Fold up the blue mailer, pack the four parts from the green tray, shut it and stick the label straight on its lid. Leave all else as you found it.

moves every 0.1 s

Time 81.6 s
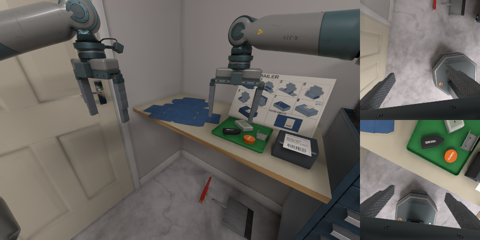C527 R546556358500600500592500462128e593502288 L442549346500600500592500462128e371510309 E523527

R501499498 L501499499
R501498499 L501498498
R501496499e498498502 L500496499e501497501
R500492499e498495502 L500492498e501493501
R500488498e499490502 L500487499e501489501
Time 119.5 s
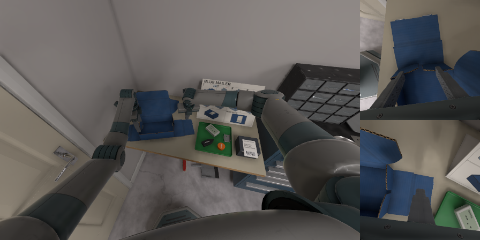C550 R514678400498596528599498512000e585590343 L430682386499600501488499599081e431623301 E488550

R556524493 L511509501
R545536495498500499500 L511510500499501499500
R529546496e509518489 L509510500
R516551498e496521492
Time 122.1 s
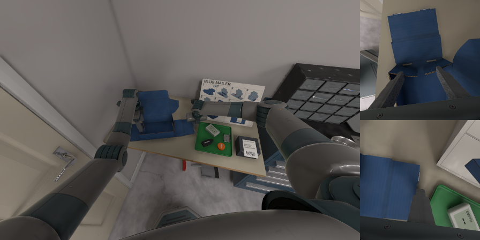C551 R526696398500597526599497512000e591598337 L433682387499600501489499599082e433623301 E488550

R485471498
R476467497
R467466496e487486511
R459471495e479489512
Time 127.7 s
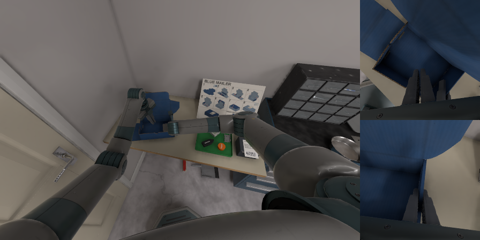C551 R487692393493577564599500512009e571612334 L457674387516598514563479575004e433628295 E488550

L548497508512548493495
L554498516512546494500
L560500524511544494500
L560508529510538495500
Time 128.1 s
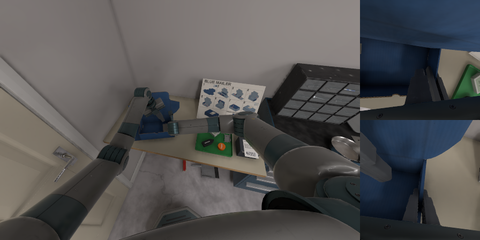C551 R488692393493577564599500512009e571612334 L474674393530594514589467532000e435625299 E488550

L555517528508531496500
R499503498 L537523519506520497500
R499505498 L520524510
R499507498 L507524503
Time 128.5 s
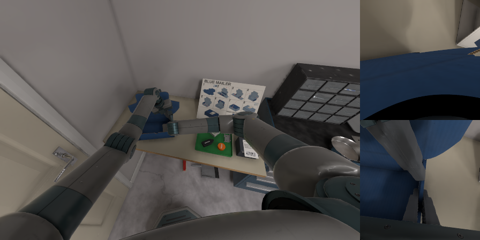C551 R487692394493577564599500511009e570612334 L485681399536593512592463510000e442615307 E488550

R499509498 L501522500
L500523500
R498509498
hold
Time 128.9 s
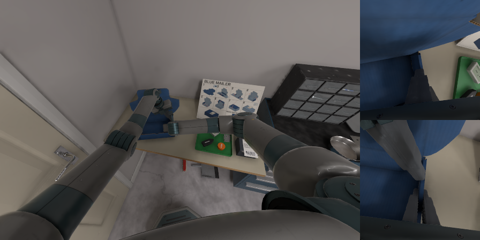C550 R488693396493576564599500511009e570613335 L485682402538592513592461508000e444613311 E488550

R498509498 L502522498
hold
hold
R498509498 L502522498
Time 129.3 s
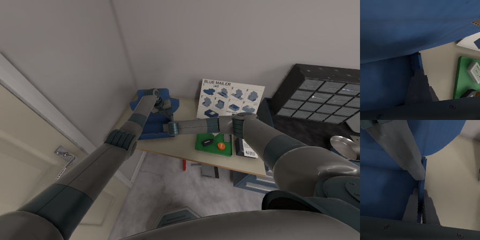C550 R488693396493576565599500511009e570613336 L485682402538592512592461508000e444612311 E488550

hold
R498509498 L502522498
hold
R498509498 L502523498
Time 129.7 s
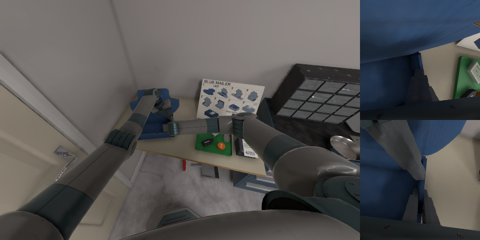C550 R487693396493576564599500511009e570613336 L485682402538592512592461508000e444612312 E488550

hold
hold
hold
R499504499500500500495 L500495497
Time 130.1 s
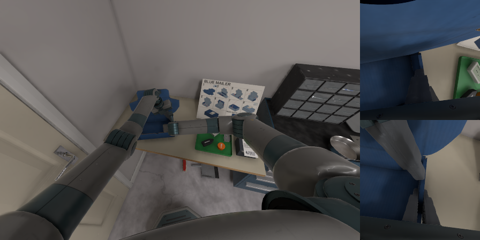C550 R487694396493576564599500511009e570613335 L485682402538592512592461508000e444612311 E488550

R499501499500500500495 L494472495
R500501499500500500495 L472464493
R502500499 L446465490
R510500499500503500500e504498500 L423479487
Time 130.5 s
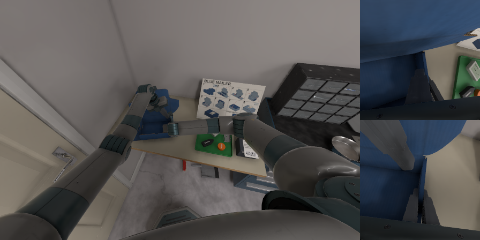C551 R487693393492576564599500512009e570613333 L476673398536592513592463509000e437616306 E488550

R519500497500506500500e508498499 L413490487
R526500496500508500500 L410496488
R530499495500509500500 L411497489
R532499496500510500500 L412499489500500501500
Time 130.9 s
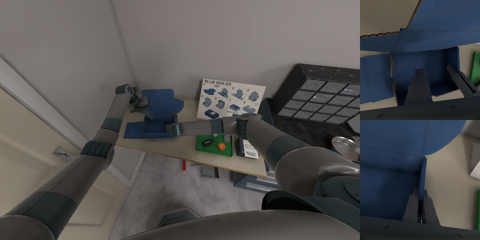C551 R496694392498576565600500503009e575613332 L449672395536592513592463509000e421619301 E488550

R531499496500509500500 L413500491501501503500
R523504497500507500500 L416504495503502509500
R513508498500504500500 L419508499506504516500
R505509498 L425515504508506523500
